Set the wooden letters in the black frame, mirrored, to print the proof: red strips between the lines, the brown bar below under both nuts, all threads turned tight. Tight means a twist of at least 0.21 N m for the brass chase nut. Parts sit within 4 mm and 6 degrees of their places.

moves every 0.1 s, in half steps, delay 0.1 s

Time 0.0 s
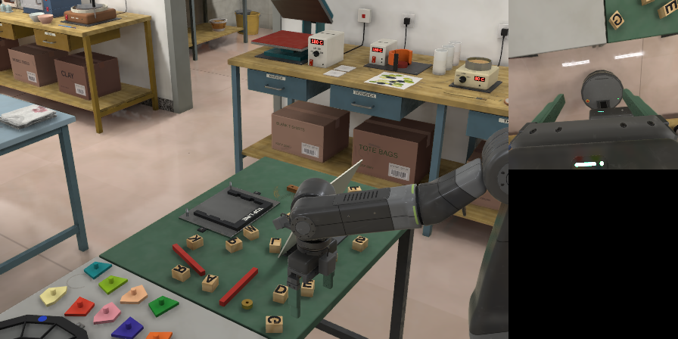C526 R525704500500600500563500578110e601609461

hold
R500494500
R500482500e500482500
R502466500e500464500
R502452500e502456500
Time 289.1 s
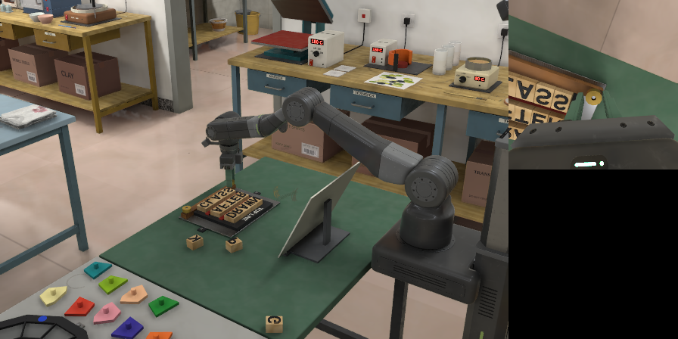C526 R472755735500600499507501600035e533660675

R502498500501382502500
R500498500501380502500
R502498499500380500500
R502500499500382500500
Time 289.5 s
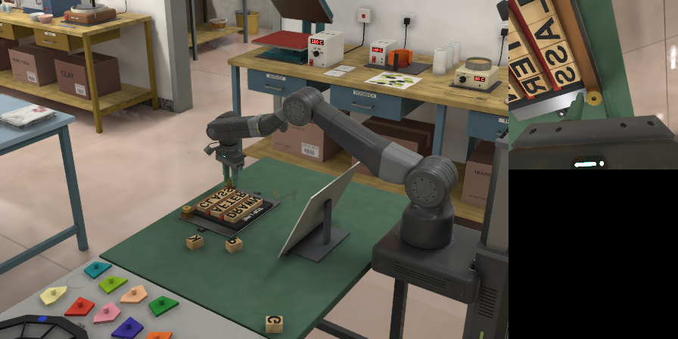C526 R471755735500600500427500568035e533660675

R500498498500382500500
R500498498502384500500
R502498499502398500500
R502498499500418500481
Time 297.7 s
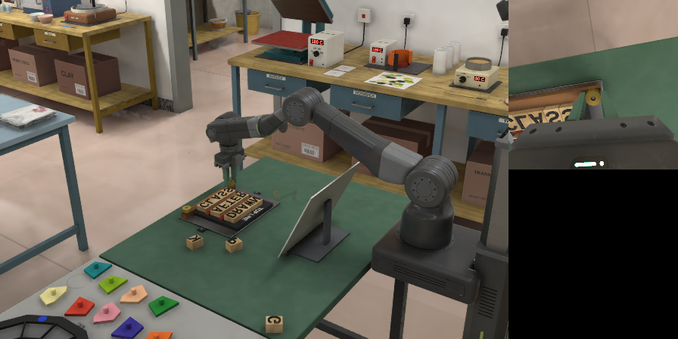C526 R471755735500600500572500569027e533660675

R502500499498606500500
R502500499498606500500
R504500499498602500500
R505500497498596500500
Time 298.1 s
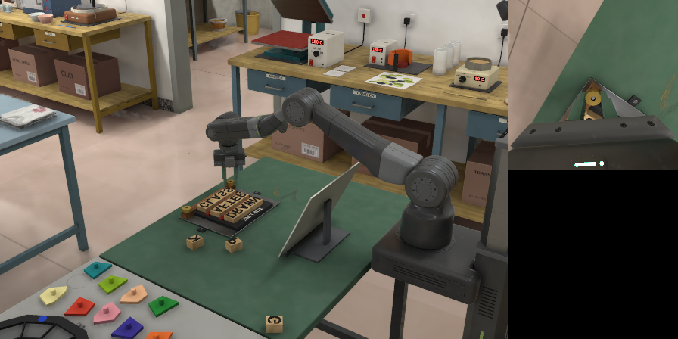C526 R471755735500600500600500498027e533660675

R505500497498590500500
R505500497498576500500
R505500497498562500500
R505500497500548500500
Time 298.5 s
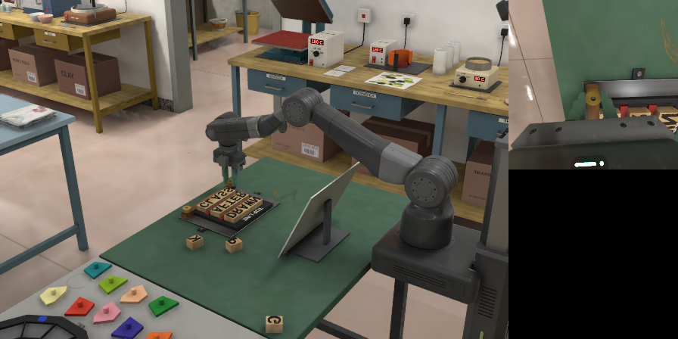C526 R471755735500600500580500441027e533660675

R505500497500536500500
R505500497500528500500
R505500497498526500500
R507500498498524500500
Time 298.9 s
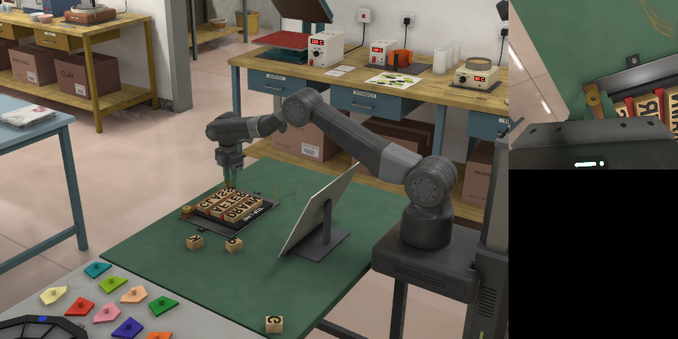C526 R471755735500600500563500422027e533660675

R507500498500524500500
R507500498500524500500
R505500497498522500500
R505500497498522500500
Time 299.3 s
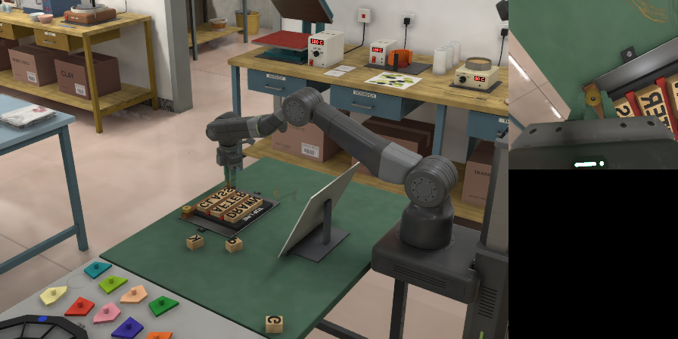C526 R471755735499600500549500413027e533660675

R505500497500522500500
R505500497500520498500
R505500497499518498500
hold
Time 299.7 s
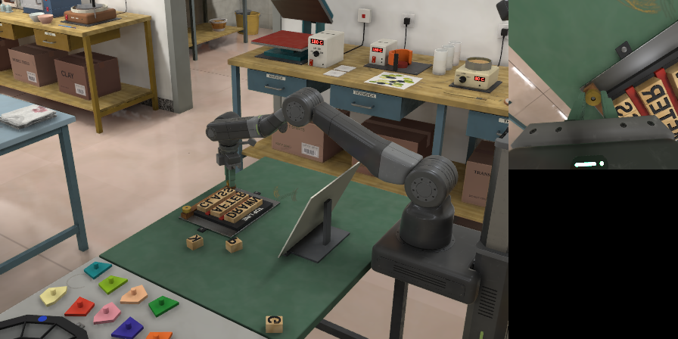C526 R471755735500600500538500408028e533660675

R505500497
R505500497500504500500
hold
hold
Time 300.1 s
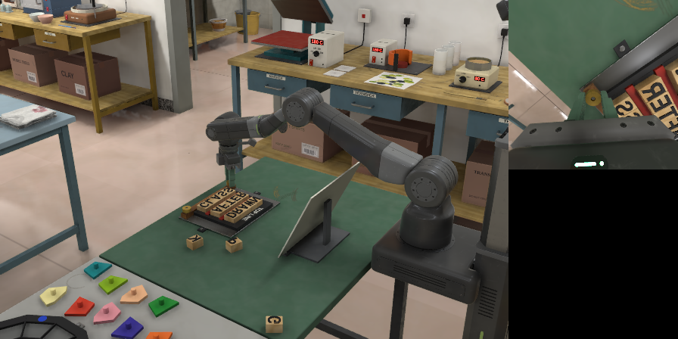C526 R471755735500600500535500406028e533660675

R505500497500502500510
hold
hold
hold
hold
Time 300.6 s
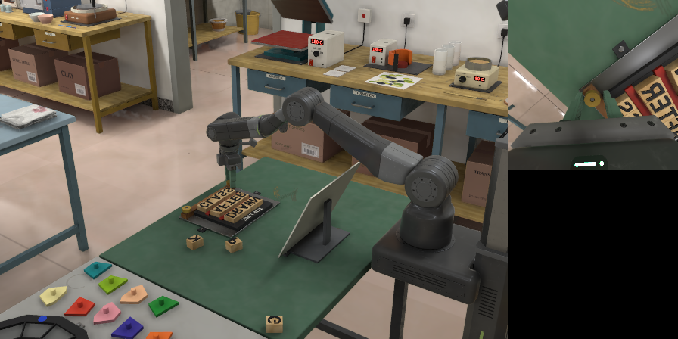C526 R472756735500600500535500406038e533660675

hold
R502488499
R502474499
R506444499
R516416500500500500522
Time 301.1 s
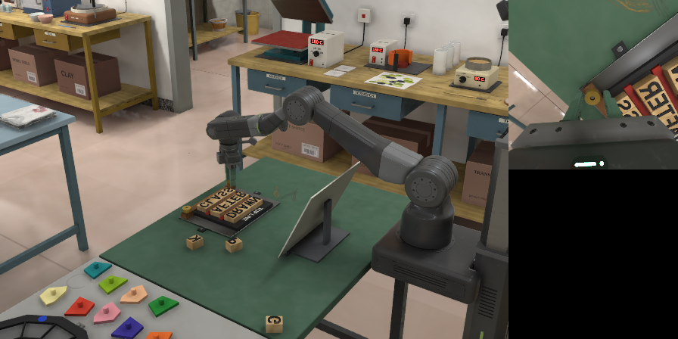C526 R472753735500600500534500406038e533659675

R542390504
R565384505
R573390505
R565408505
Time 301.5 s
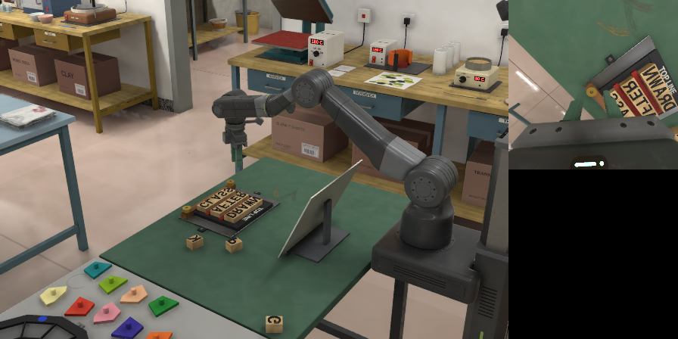C526 R480732736499600500534500406041e541642673

R540440504
R518470500
hold
R502496499
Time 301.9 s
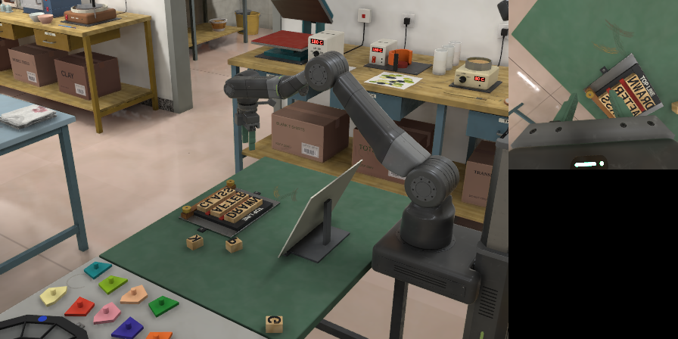C526 R489718736499600500534500406060e549632671

hold
hold
hold
hold
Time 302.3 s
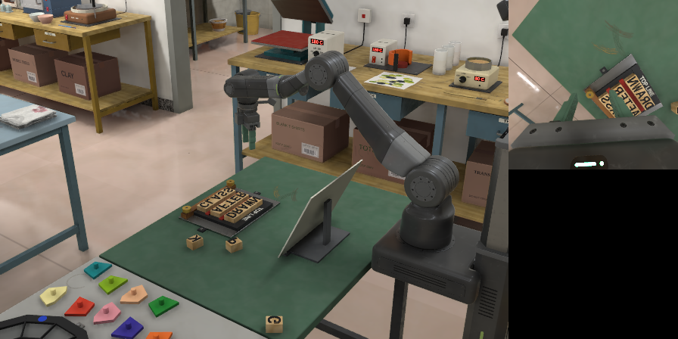C526 R489718736500600500534500406060e549631671

hold
hold
hold
hold
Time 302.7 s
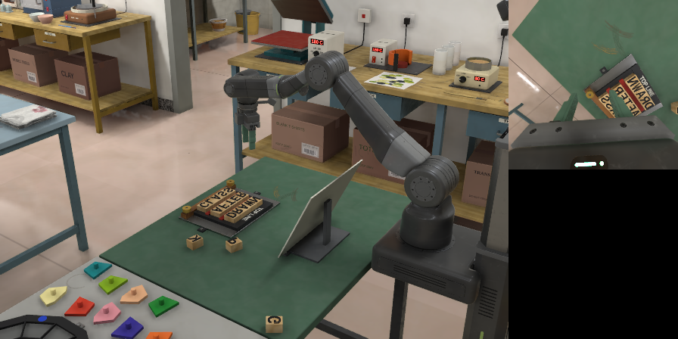C526 R489718736500600500534500406060e549631671

hold
hold
hold
hold
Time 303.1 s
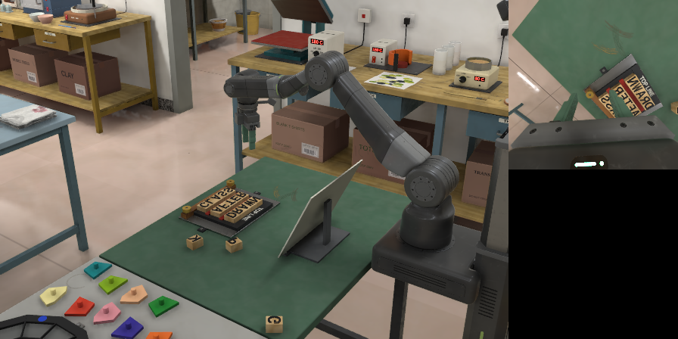C526 R489718736500600500534500406060e549631671

done
